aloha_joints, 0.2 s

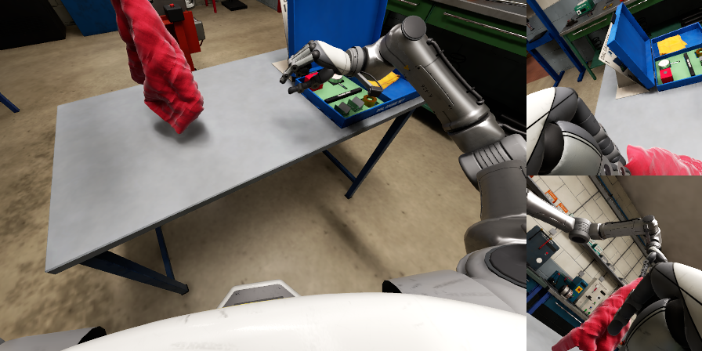R joints 42 58 -19 103 143 -56 -63, 596 -142 999, 8 79 -61, -7 61 79, 11, tips 15 31 134, 16 70 135, 7 47 80, -11 43 71. L joints 104 63 -61 79 113 -81 5, 688 203 1211, -9 -8 -99, -72 70 0, 0, tips 17 -43 135, 18 -57 136, 7 -48 68, -11 -46 60. Torso joints 581. Base. Head -8 54. Camera 128 -11 1270, 58 -8 -81, -14 -99 0
[1.815, 1.096, -1.060, 1.377, 1.979, -1.422, 0.085, 0.00, 0.017, -0.043, 0.135, 0.018, -0.057, 0.136, 0.007, -0.048, 0.068, -0.011, -0.046, 0.060, 0.741, 1.005, -0.334, 1.795, 2.494, -0.979, -1.099, 0.11, 0.015, 0.031, 0.134, 0.016, 0.070, 0.135, 0.007, 0.047, 0.080, -0.011, 0.043, 0.071, 0.581, 0.000, 0.000, 0.000, -0.136, 0.941]

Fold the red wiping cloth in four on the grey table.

[1.851, 1.067, -1.057, 1.338, 1.979, -1.447, 0.096, 0.00, 0.022, -0.081, 0.115, 0.026, -0.020, 0.115, 0.007, -0.048, 0.068, -0.011, -0.046, 0.060, 0.740, 1.004, -0.335, 1.795, 2.494, -0.979, -1.100, 0.11, 0.015, 0.031, 0.134, 0.017, 0.070, 0.135, 0.007, 0.047, 0.080, -0.011, 0.043, 0.071, 0.582, 0.000, 0.000, 0.000, -0.138, 0.939]
